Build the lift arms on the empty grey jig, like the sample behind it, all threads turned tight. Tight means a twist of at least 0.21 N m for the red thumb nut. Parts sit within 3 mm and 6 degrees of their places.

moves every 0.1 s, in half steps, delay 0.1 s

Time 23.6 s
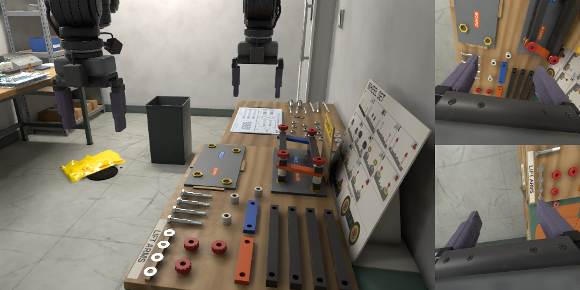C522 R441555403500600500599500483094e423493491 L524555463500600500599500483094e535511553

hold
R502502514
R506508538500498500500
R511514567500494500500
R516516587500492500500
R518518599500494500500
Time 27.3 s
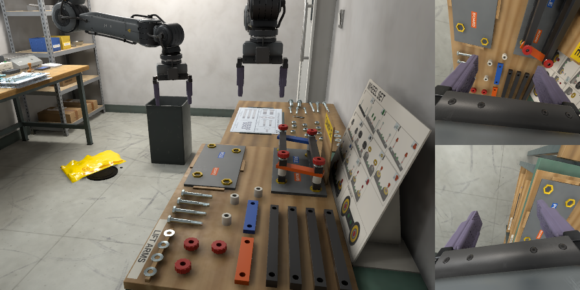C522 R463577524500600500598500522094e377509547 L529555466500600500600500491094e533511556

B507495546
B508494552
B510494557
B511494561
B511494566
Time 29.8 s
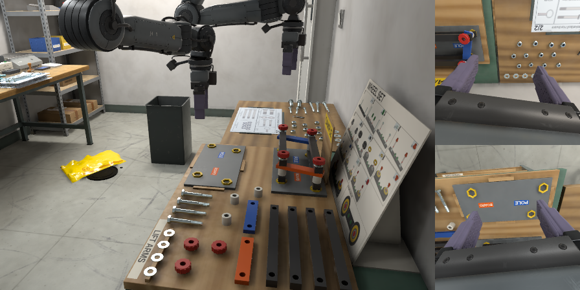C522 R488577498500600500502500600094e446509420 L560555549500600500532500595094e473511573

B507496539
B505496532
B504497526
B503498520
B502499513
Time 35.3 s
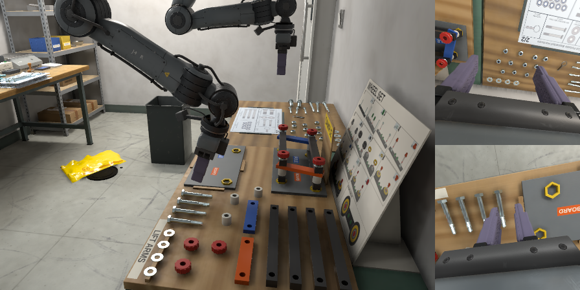C522 R486606445469595506517499599026e428505451 L556558559500600500518500598094e467513571

R499502494500502502500
hold
R502500500
hold
R500502498502498513500
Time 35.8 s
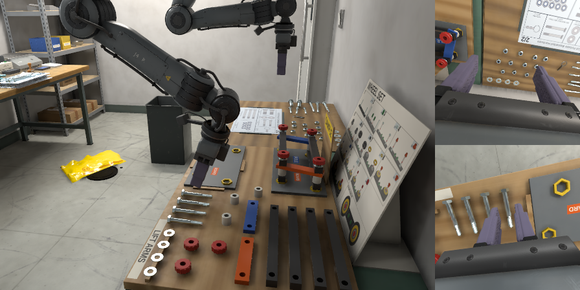C522 R486607443468594506518500598026e428505451 L556558559500600500518500598094e467513571

R500506498504498523500
R504516499504498523500
R500530500502498521500
R498536500502500513500
R500534498
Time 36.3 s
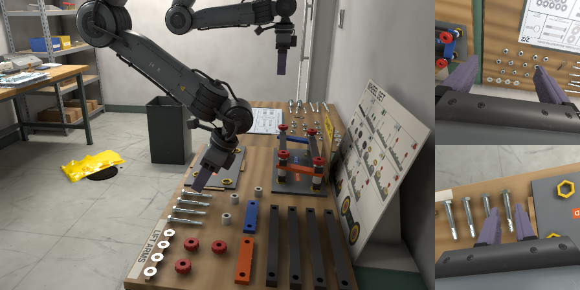C522 R486610443452588508517500599026e438511450 L556558559500600500518500598094e467513571

R500522500500500500500
hold
hold
R500500500500500500474
hold
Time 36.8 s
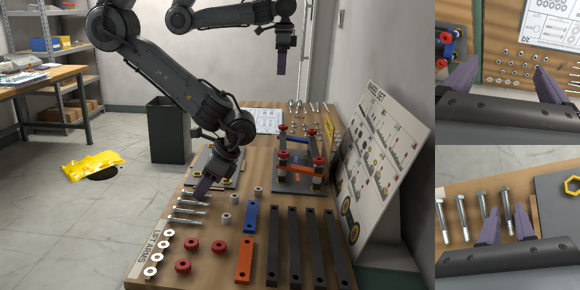C522 R486615443451587508517500599026e442512449 L556558559500600500518500598094e467513571

hold
hold
hold
hold
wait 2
R500476500
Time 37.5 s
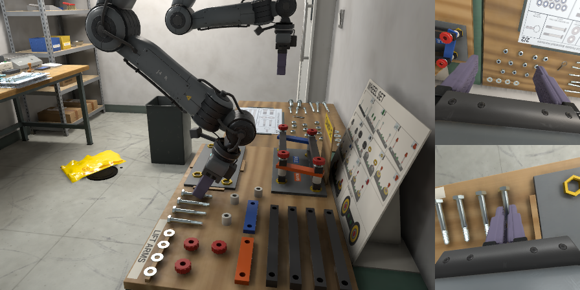C522 R486615443451587508517500599009e442512449 L556558559500600500518500598094e467513571

R502450502500500498500
R504428513501498492500
R508418524501496486500
R513430537503494476500
R518450544504492470500
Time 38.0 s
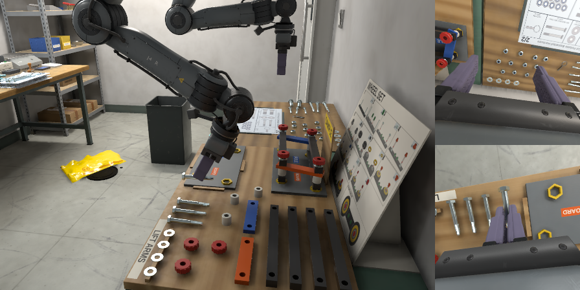C522 R487599447458591508514498599009e429506454 L556558559500600500518500598094e467513571

R521472549502492466500
R523486551502492466500
R523496551505490464500
R524502554505490464500
R524508554505492464500
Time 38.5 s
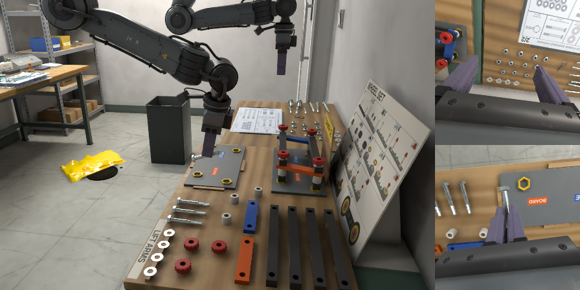C522 R493594460489599508504492600009e419499443 L556558559500600500518500598094e467513571

R522510553505492464500
R520512553505492464500e508496438
R521512551503492464500
R523510549503492464500
R522510553502490466500
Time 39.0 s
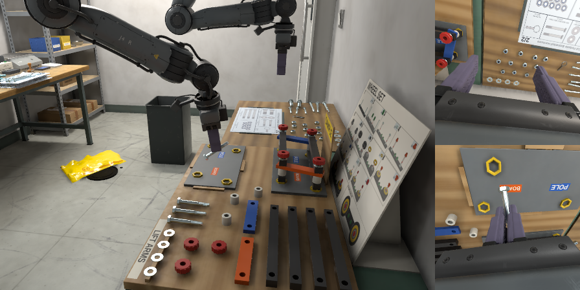C522 R499596473518598511495489599009e419498430 L556558558500600500518500598094e467513571

R522510553502490466500
R523510551505492464500
R521508551505492464500
R521508551503492464500
R521506553502492466500
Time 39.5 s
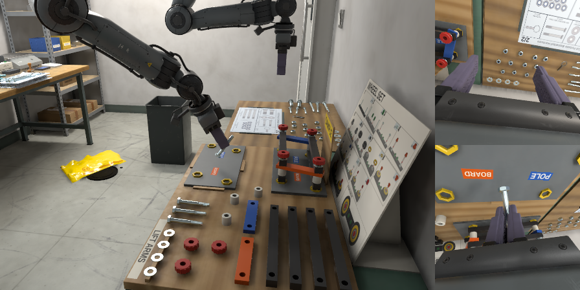C522 R505599489550584518482490598009e422500434 L556558559500600500518500598094e467513571

R520506555502490466500
R521506553505490464500
R521506553505492464500
R519506552502492466500
R519504552502492466500
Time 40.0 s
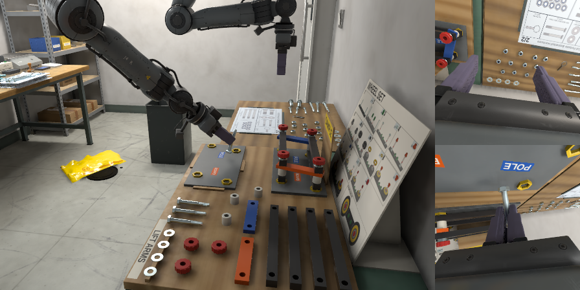C522 R510601502572565524472495596009e426504441 L556558558500600500518500598094e467513571

R516502544504492470500
R512502535503494476500
R506502520501496486500
R501500506501498496500
R500500498
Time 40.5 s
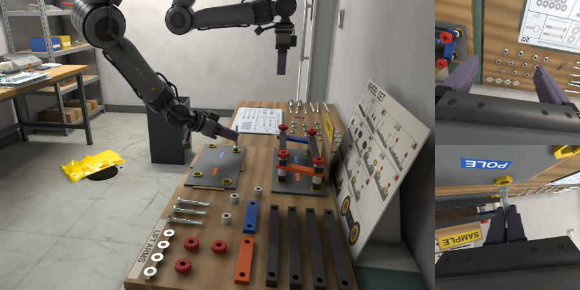C522 R514602513584546530466501594009e434509450 L556558559500600500518500598094e467513571

hold
hold
R500506500500502500500
R500510500500504500500
R500510500
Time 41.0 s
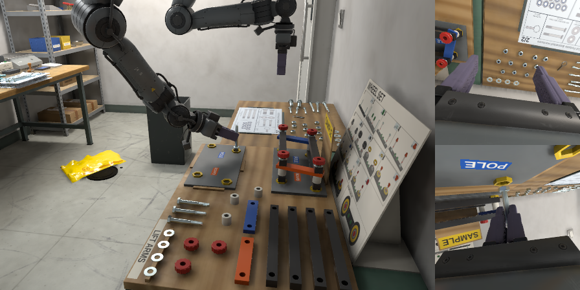C522 R514602513584546530466500594009e434509450 L556558559500600500518500598094e467513571

R500510500
R500510498
R500510500
hold
hold
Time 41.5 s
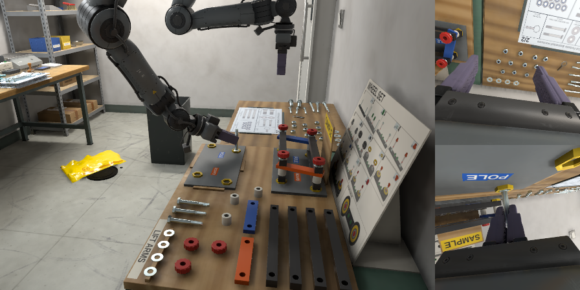C522 R514605513584545529467500594009e436509453 L556558559500600500518500598094e467513571

R500500500500500500500
hold
hold
hold
R500500500500500500517
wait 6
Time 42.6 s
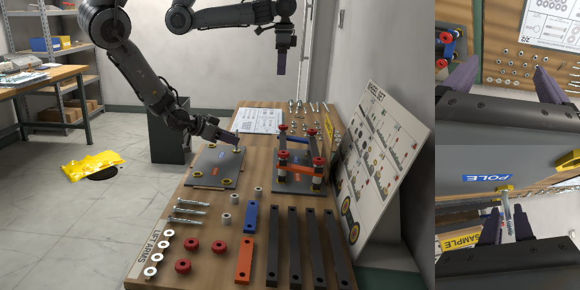C522 R514605513584545529467500594026e436509453 L556558559500600500518500598094e467513571

R487488493500500502500
R470474484499500504500
R460476464499504514500
R464484444499508524500
R472496434498510530500
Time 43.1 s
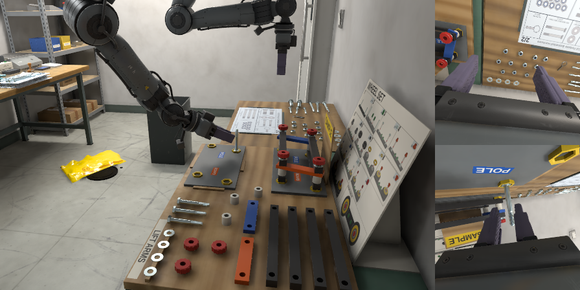C522 R509601509582550528468499595026e429506447 L556558559500600500518500598094e467513571

R478506433496510534500
R482510433495510536500
R484510434497510536500
R482510433498510534500
R480510433498510534500
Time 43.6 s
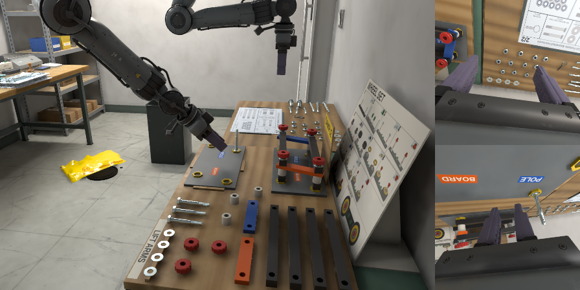C522 R502602491564574519479493597026e420500435 L556558559500600500518500598094e467513571

R480508435497512536500
R480508433497512536500
R480508435498510534500
R480508433498510534500
R480508435497510536500
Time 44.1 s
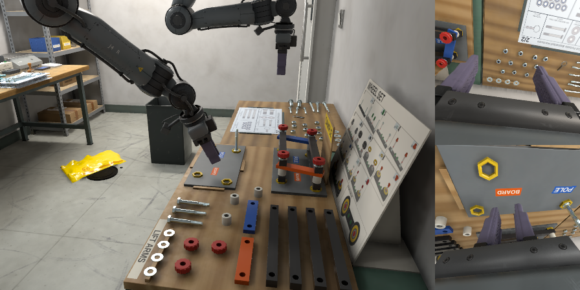C522 R497604472538592512492490599026e419496427 L556558559500600500518500598094e467513571

R480506435497510536500
R480506435497510536500
R478506435497510536500
R480504435497510536500
R479504437495510536500
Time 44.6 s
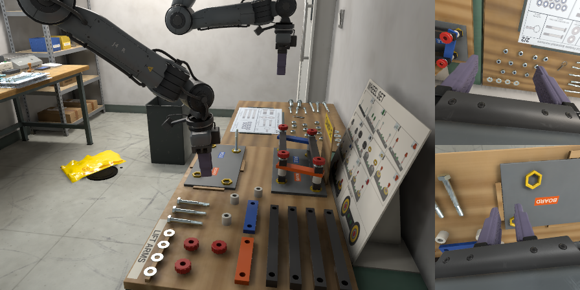C522 R491606454506600508504492600026e420497423 L556558559500600500518500598094e467513571

R479504437495510536500
R479502437498510534500
R480502443498510530500
R482502456499508526500
R490500476499504518500
